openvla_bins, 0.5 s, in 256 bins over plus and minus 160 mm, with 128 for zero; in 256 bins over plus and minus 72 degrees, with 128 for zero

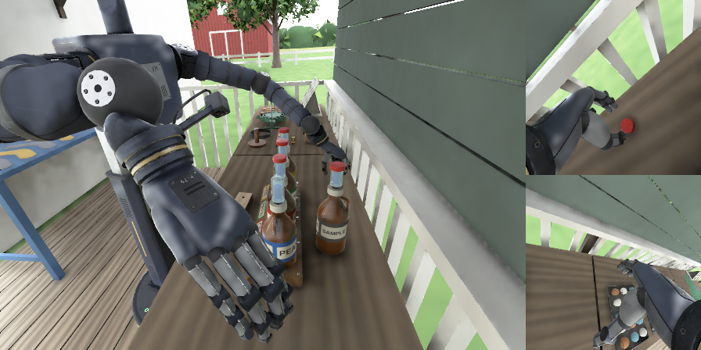R -37 116 283, 6 87 48, 76 27 -59, 96, tips 15 -26 115, 21 120 115, 4 120 116, -13 121 113, -28 116 93. L 293 -9 1004, 6 87 48, -97 -7 25, 48, tips 15 -15 124, 24 -78 125, 6 -78 125, -10 -40 66, -21 -39 60. Base. Camera 583, -6 -87 -48

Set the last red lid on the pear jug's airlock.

128 128 128 128 128 128 255 128 128 128 128 128 128 128 128 128 128 128 128 128 128 128 134 150 146 128 125 126 128 128 128 128 128 128 128 128 128 128 128 128 128 128 128 128 128 128 128
